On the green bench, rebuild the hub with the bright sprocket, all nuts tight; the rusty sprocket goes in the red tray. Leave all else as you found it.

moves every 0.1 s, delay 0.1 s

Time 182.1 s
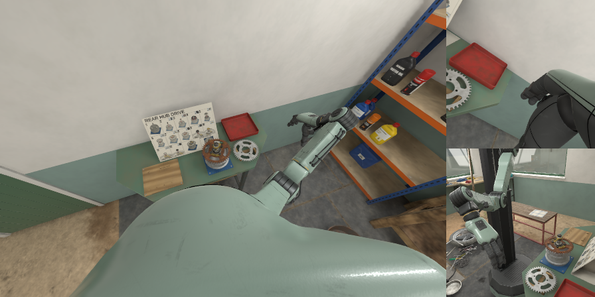C558 R601662375500600500476500597115t519487648i527625649m505626650r484626645e554634292 E486558

hold
R500497500
R500490500e500491500
R500482500e500482500
R499476500e500478500
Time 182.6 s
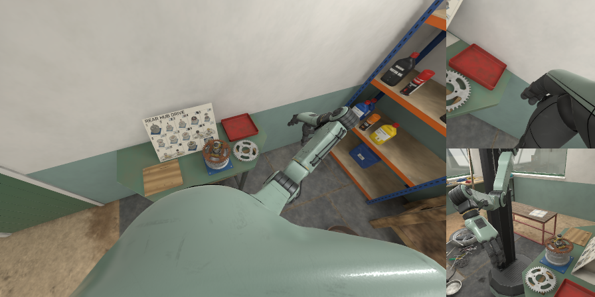C558 R601662375500600500476500597115t519487648i527625649m505626650r484626645e554634292 E486558

R499476499e500479500
R500477500e500479500
R500481500e500479500
R500487500e499481499
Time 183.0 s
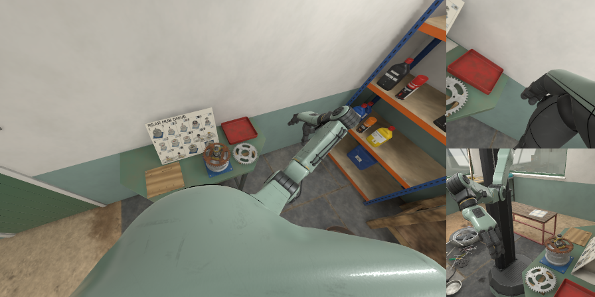C558 R601661375500600500476500597115t519487648i527625649m505626650r484626645e554634292 E486558

hold
R500499500
hold
hold
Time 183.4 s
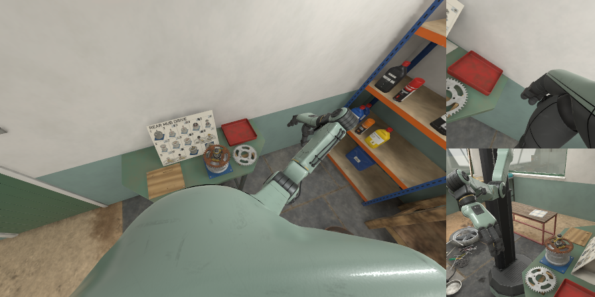C558 R601662375500600500476500597115t519487648i527625649m505626650r484626645e554634292 E486558

hold
hold
Ri498500500m500490500r500497500
Ri496500500m500464493r500471500
Ri494500499m501438469r501436480
